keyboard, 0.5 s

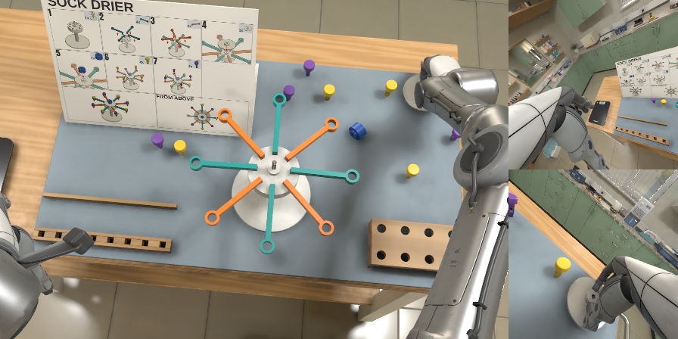R 395 1140 616, 1 100 0, -5 0 100, 10, tips 17 32 122, 18 70 123, 7 47 73, -10 44 65. L -282 682 157, 0 100 0, 64 0 -77, 104, tips 9 10 133, 25 -112 135, 6 -113 135, -11 -113 131. Base. Camera 1165, 0 94 35, 100 -1 0

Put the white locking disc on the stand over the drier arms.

R> a32 r91 s21 q10 x10 thumb 0 0 -1 middle 0 1 -3 ring -1 2 -3
